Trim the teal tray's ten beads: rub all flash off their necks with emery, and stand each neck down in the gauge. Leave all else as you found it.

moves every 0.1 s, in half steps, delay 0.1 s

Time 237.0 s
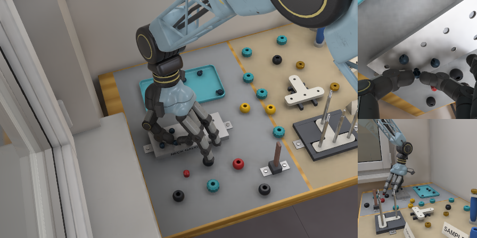C551 R484726414502596471594488469007t500483659i530594676m500513661r470594676e541581372

R501500504481504506500
R501502504480504507500
R501502504477502507500
R501502504477502507500
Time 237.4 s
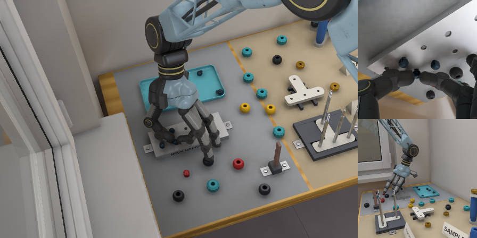C551 R484726415497590456594488469007t500483659i530594676m500513661r470594676e546588383

R501502504481502506500
R500502503488502505500
hold
R500500500
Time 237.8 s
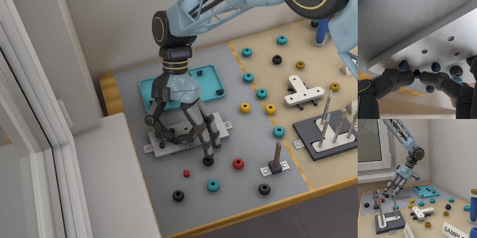C551 R484726415493585448594488469007t500483659i530594676m500514660r470594676e549592388

hold
hold
Rt500504497m500494497
Rt500500499m500499500
Rt500499500m500501500
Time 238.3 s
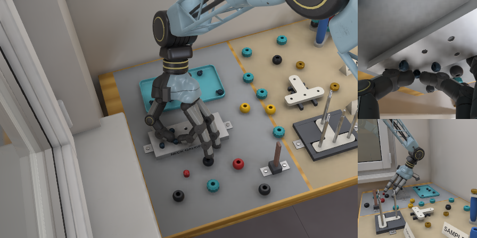C551 R484726415493585448594488469008t500483659i530594676m500514661r470594676e549592388

hold
Rt500498500m500502500
Rm500502500
Rt500497500m500503500
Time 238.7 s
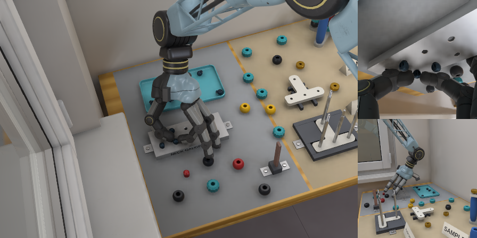C551 R484726415493585448594488469010t500482659i530594676m500515661r470594676e549592388

Ri500513494m500503500r500513494
Rt500499500i500517491r500520489
Ri500517490r500523486
Rt500500499i500516489r500518487
Ri500514489m500500499r500512491
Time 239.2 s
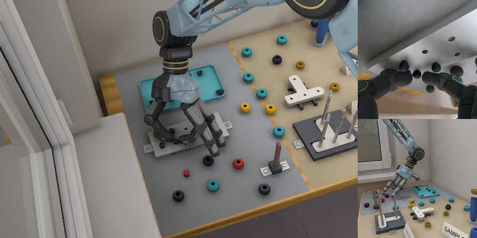C551 R484726415493585448594488469015t500480658i530609669m500518661r470611667e549592388

R500494500i500511491r500507494
R500484500
R500476500i500503497r500502498
R501476499i500502499
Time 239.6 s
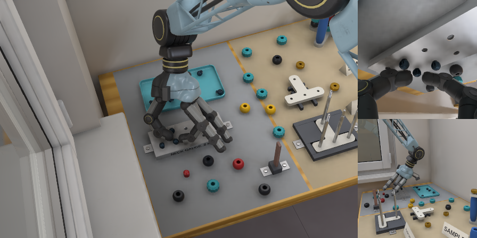C551 R484724416493585448594488469015t500480658i530623658m500518660r470623658e549590387

R501484499
hold
hold
hold
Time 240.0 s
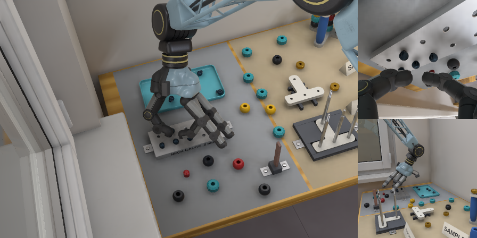C551 R484722415493585448594488469015t500480658i530625657m500518660r470624657e550589386

R498492507504484499500
R496488514509466498500
R492490521514442498500
R492496526518422500500
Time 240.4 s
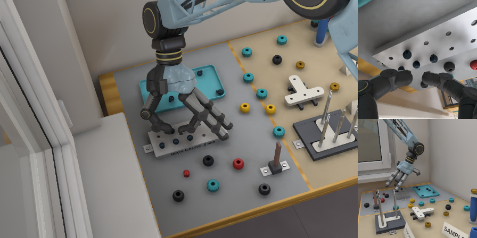C551 R484720418506588453599489491015t500480658i530625657m500518660r470624657e545591384

R493496531520410501500e462510475
R494496532522406504500e472496472
R494496532524404508500e483478467
R494496532522402512500
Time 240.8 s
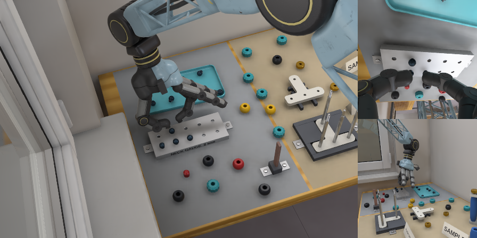C551 R483720426526594479584489554015t500480658i530625657m500518660r470624657e539590379

R496496531519402515500
R498498534516404518500
R501502534512404522500
R501504534507406523500e563462516
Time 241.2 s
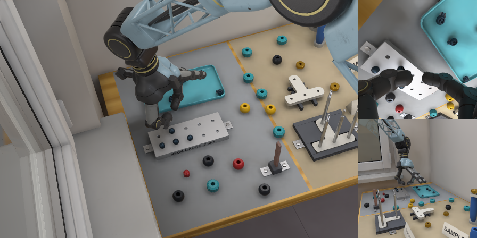C551 R482720434518598507529488595015t500480658i530625657m500518660r470624657e545582376

R501504534504410523500e573474533
R500506533502414523500e581488548
R501508531498420521500
R503508530493426519500
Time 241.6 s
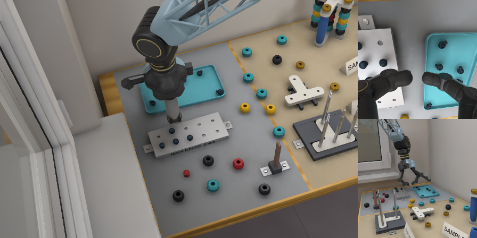C551 R482721441496599513469487594015t500480658i530625657m500518660r470624657e560579385

R503508530492428518500
R500510530491430517500
R500510530488432514500
R500510530487432512500
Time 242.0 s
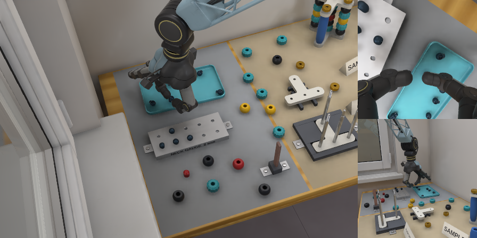C551 R481723446483599500427487567015t500480658i530625657m500518660r470624657e577589401

R500510533484432512500
R500508530485432511500e543604566
R499508525487444506500
R500506518490460504500
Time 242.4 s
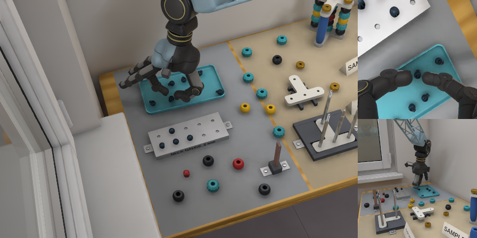C551 R481724452480597483406486530015t500480658i530625657m500518660r470624657e585605411

R500504508494478503500
R500502503
hold
R500500500500500500500
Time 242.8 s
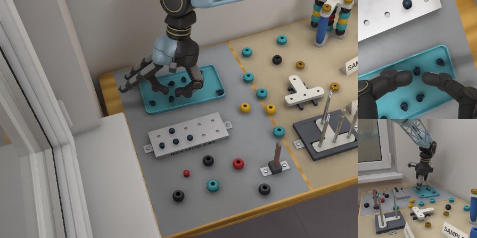C551 R481725453482596477403486517015t500480658i530625657m500518660r470624657e586613415

hold
hold
R497506500509506498500
R496514498516510497500
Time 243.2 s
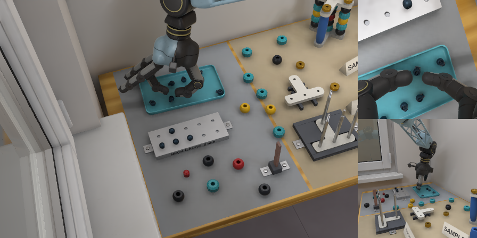C551 R481726454482596479403486519015t500480658i530625657m500518660r470624657e585613415

R496518496514506498500
R499518499
R501512501
hold
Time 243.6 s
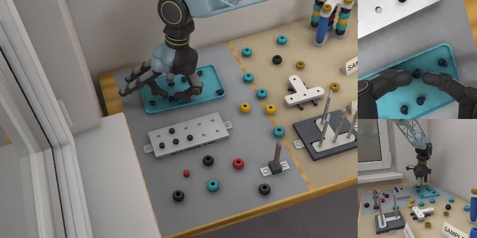C551 R481729454483597486403486520015t500480658i530625657m500518660r470624657e583610413

hold
R500500500500502500500
hold
hold
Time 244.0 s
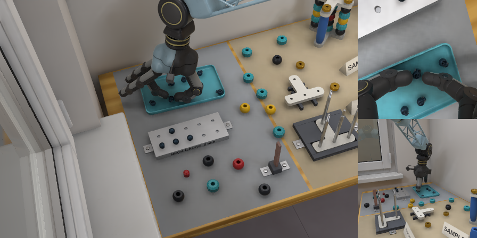C551 R481729453483597486403486521015t500480658i530625657m500518660r470624657e583610413

Rt500501500m500499500
Rt500505500m500495500
hold
Rm500495500
Rt500504500m500495500
Rt500500499i500499501m500497498r500498501
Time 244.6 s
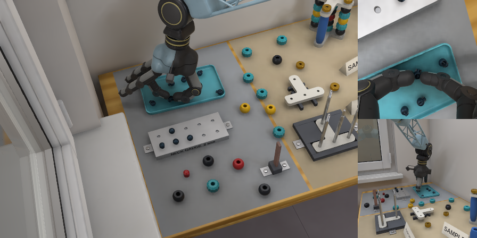C551 R481729453483597486403486521008t500483658i530625657m500514660r470624657e583610413

Ri500496503r500494505
Ri500495505r500493506
R500498500i500495504
R500488500t500502499i500493505m500498499r500493505
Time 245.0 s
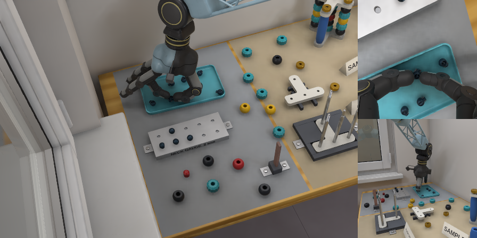C551 R481729453483597486403486521008t500482658i530621661m500513660r470619662e583610413

R500478500i500494505r500493505
R500476500i500494505
R501480499i500495504
R501488499i500499501r500498501
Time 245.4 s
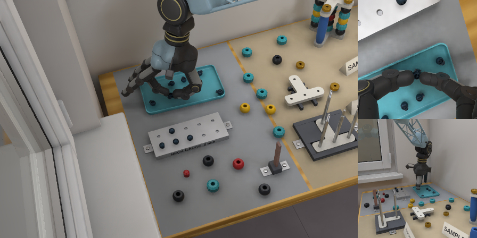C551 R481725453483597486403486521008t500482658i530614666m500514660r470612667e584607412

Ri500502499
hold
Ri500502498
hold
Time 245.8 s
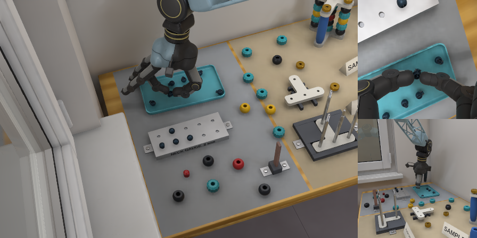C551 R481724453483597486403486521008t500482658i530614666m500514660r470610667e584607412

hold
R519492485513506496500
R540486469526512490500e505408455
R553480455535516488500e502394442
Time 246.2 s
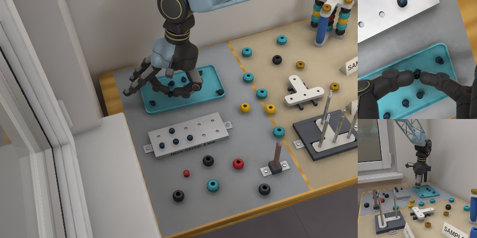C551 R483724452484598492404486523008t500482658i530611668m500514660r470610667e585598408

R556486455538518485500e496404439
R556490452536518483500e478410431
R555494450536518483500e449416420
R555502453536516481500e428428411
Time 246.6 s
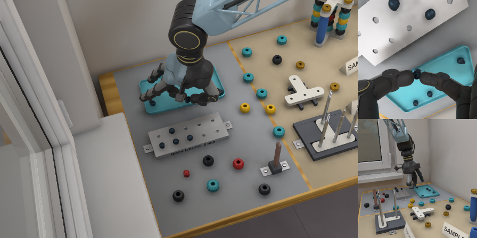C551 R496721442495598520406489533008t500482658i530611668m500514660r470610667e580578393

R553504455535516479500e426448421
R546508461529514482500e438472446
R535516473523512487500e446492468
R521518484515508489500e461504484
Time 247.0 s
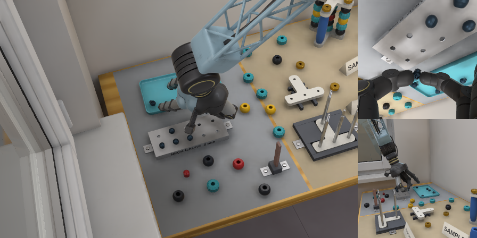C551 R506722434510590542409491541008t500482658i530611668m500514660r470610667e568570381

R507510493
hold
hold
R499500499
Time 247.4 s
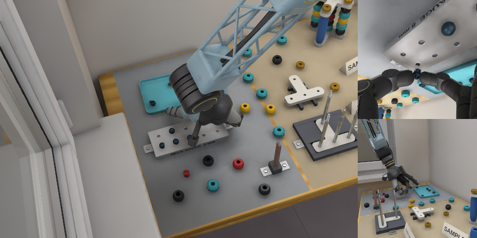C551 R508724433514588545410493543008t500482658i530611668m500514660r470610667e565571380

hold
hold
R500502500499498501500
R500506500494498503500
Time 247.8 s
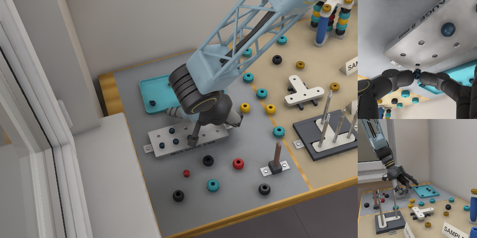C551 R508724433514588545410493542008t500482658i530611668m500514660r470610667e565571380

R501508501491498502500
R501510501490498501500
R500508500493498501500
hold
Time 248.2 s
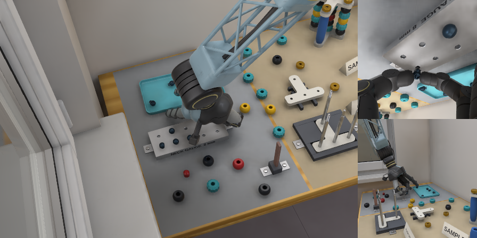C551 R508726433512591540409494541008t500482658i530611668m500514660r470610667e568573383

hold
hold
Ri500504497m500498500
Rt500501500i500501499m500499500
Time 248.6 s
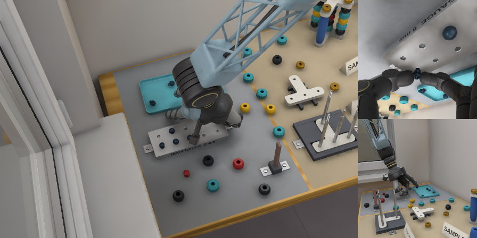C551 R508727433512591540409494541008t500483658i530611668m500514660r470610667e568573383

Rt500499500i500501500m500501500
hold
Rt500498500i500502499m500502500
Rt500498500i500503498m500503500r500502499
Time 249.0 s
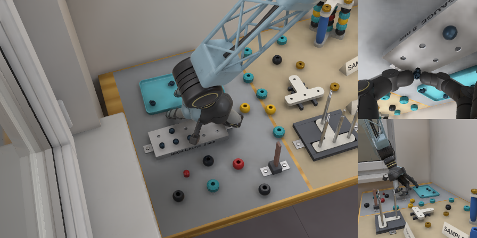C551 R508727433512591540409494541010t500482658i530611668m500515660r470610667e568573383

Ri500508494r500508495
Ri500510492r500510493
Ri500507494r500510493
Rr500507494
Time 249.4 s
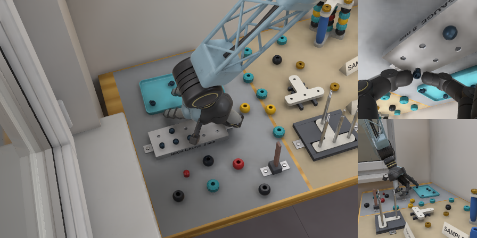C551 R508727433512591540409494541013t500481658i530618663m500517660r470620661e568573383

R501500501496502501500i500505496
R501500501482508510500i500508493
R503498503469512522500
R504498504462516532500i500505496r500501499e590508543
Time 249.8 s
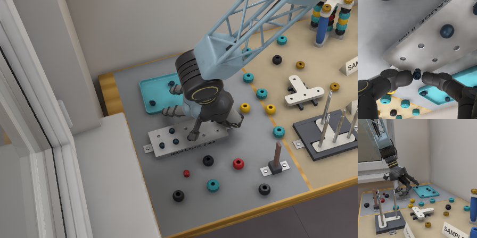C551 R508727432509594532411493545014t500480658i530622660m500517660r470624658e571573385

R504498504459518535500e593514543
R501498504457518536500e598526549
R505498506458518540500e611538554
R505500506461516543500e619548557
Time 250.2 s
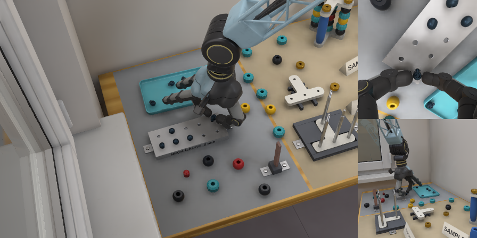C551 R508727432483599500421487560014t500480658i530625657m500517660r470624657e595578396

R504500504464516543500e625562557
R504500504468514539500
R504500504476510533500
R503498503486506521500
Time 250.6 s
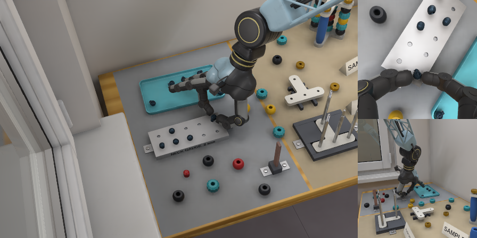C551 R509726433459590484431482570014t500480658i530625657m500517660r470624657e613587404

R500500500494502508500
hold
hold
hold
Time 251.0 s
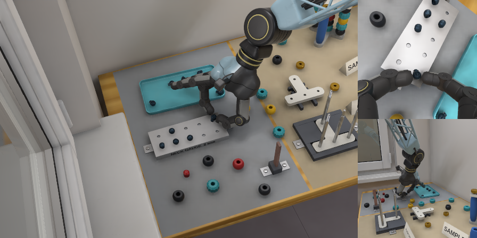C551 R509726433454587481433481572014t500480658i530625657m500517660r470625657e622594408

hold
R500500500500494500500
R499500501499488501500
hold
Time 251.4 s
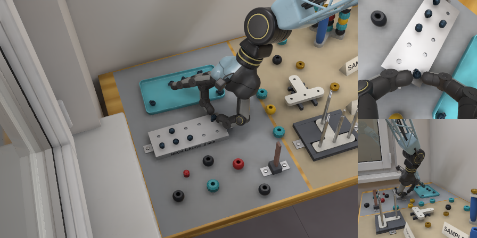C551 R509726433455586478430481569014t500480658i530625657m500517660r470625657e623596409

hold
hold
hold
hold
Rt500503500m500497500
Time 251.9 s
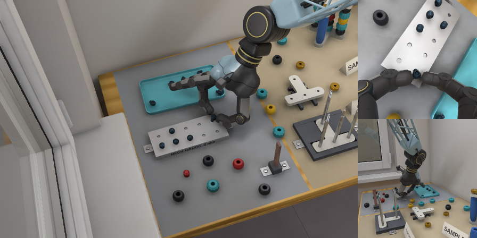C551 R509726433455586478430481569014t500480658i530625657m500517660r470625657e623596409

Rt500505500m500495500
hold
Rt500504500m500495500
Rt500500499m500498499
Rt500502498i500496503m500495497r500495504
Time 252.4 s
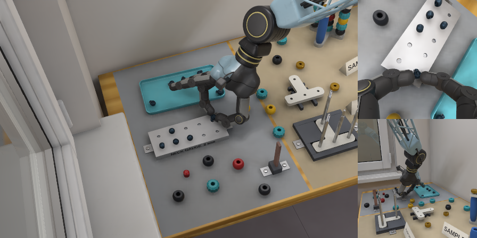C551 R509726433455586478430481569008t500483659i530625657m500514661r470625657e623596409

Ri500493506r500493506
Rt500504498i500493506m500494497r500493506
R500490500i500492506r500492506
R500476500i500492506r500492506
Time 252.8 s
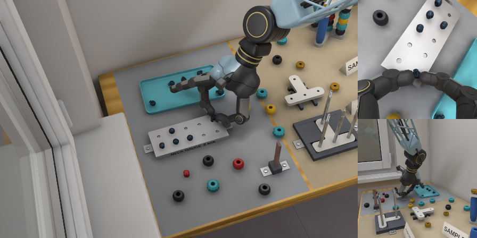C551 R509726433455586478430481569008t500483658i530619662m500514660r470619662e623596409

R500474500i500492506r500492506
R500486500i500492505r500492505
Ri500492505r500492505
Ri500495503r500493504
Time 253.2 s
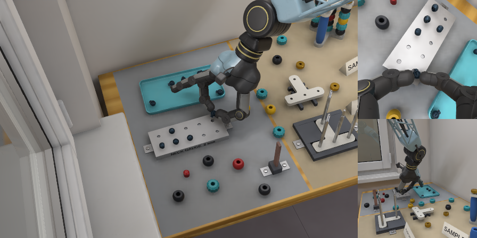C551 R508722433455586478430481569008t500483658i530609669m500514660r470608669e623594408

Ri500494503r500493504
hold
hold
R509488489496488504500t500506496i500499500m500491495r500500499
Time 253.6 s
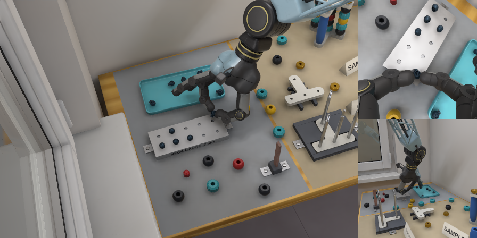C551 R508722433455586478430481569008t500483658i530602673m500514660r470601673e623594408

R521476478488474508500t500509494m500486492r500500499
R537470466480458513500t500510494i500497501m500484491r500498501
R546472453469444517500i500496502r500496502
R552474445462434515500i500495503r500496503e511572530
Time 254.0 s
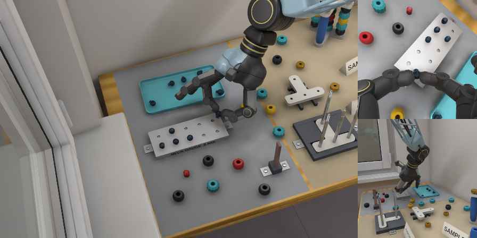C551 R513718428456582464420482557008t500483658i530601673m500514660r470601673e631600410

R554474440458430513500r500496502e456536523
R550472439457430509500i500497502e410512519
R550472439456430505500e396516519
R548474440456432499500
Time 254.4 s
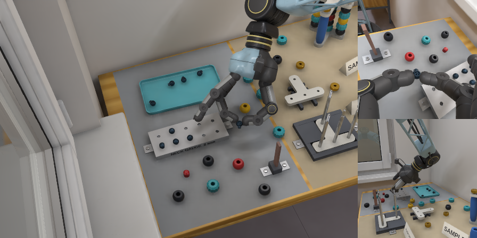C551 R524712415476563426403483517008t500483658i530596676m500514660r470596676e626609415

R547476439458432492500
R544484450468446491500
R533498462481468493500
R527506476489484497500
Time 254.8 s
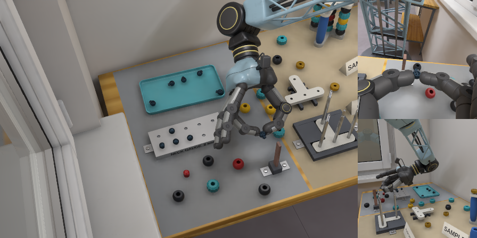C551 R535707403514540409404484478008t500483658i530595676m500514660r470595676e611617419

hold
hold
hold
R501500499
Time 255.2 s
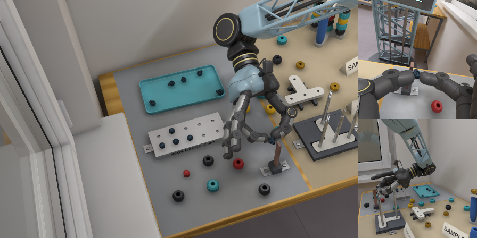C551 R538708400521535409405484472008t500483658i530595676m500514660r470595676e610619420

hold
R500500500
R501500499
R503500494501496499500
R505504493
